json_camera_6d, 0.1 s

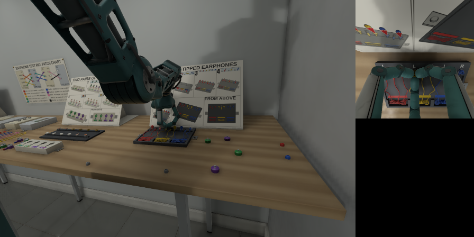R -48 39 688, 11 94 33, 66 18 -73, 6, tips 0 -12 136, 9 5 137, -10 6 135. Base. Camera 255, -10 -95 -30
{"arm": {"position": [-0.048, 0.039, 0.688], "rotation": [0.740, -0.299, 0.603, 0.664, 0.175, -0.727], "gripper": 0.006, "thumb": [0.000, -0.012, 0.136], "index": [0.009, 0.005, 0.137], "middle": [-0.010, 0.006, 0.135]}, "base": [0.000, 0.000, 0.000]}

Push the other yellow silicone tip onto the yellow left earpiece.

{"arm": {"position": [-0.048, 0.038, 0.688], "rotation": [0.740, -0.299, 0.603, 0.664, 0.175, -0.727], "gripper": 0.008, "thumb": [0.000, -0.013, 0.136], "index": [0.010, 0.006, 0.137], "middle": [-0.011, 0.006, 0.135]}, "base": [0.000, 0.000, 0.000]}
